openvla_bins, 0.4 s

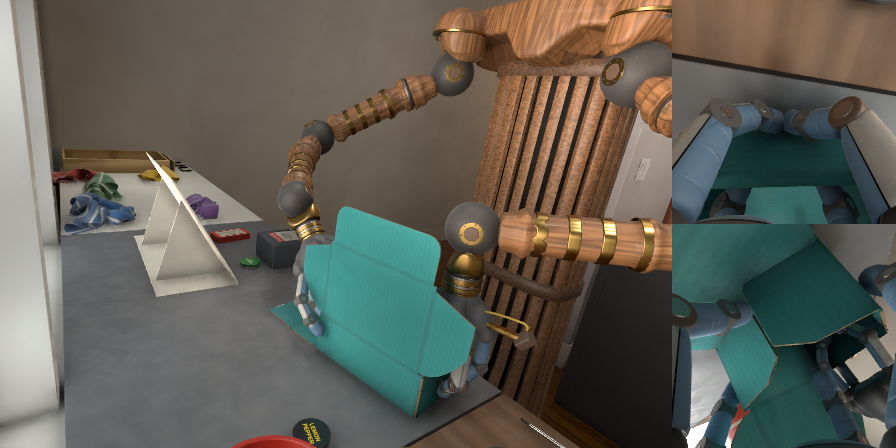R 22 188 792, 40 87 -28, 55 -48 -68, 93, tips 0 -53 179, 95 3 179, 0 60 179, -78 1 180. L 182 279 661, -10 96 25, 0 25 -97, 13, tips 0 10 173, 10 0 172, -1 -22 171, -22 -1 171. Base. Camera 1323, 11 -95 -29

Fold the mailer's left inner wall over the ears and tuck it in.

128 128 128 128 128 128 128 128 128 128 128 128 128 128 128 128 128 128 128 127 130 130 119 129 119 0 128 131 131 130 129 132 122 134 123 133 122 123 128 128 128
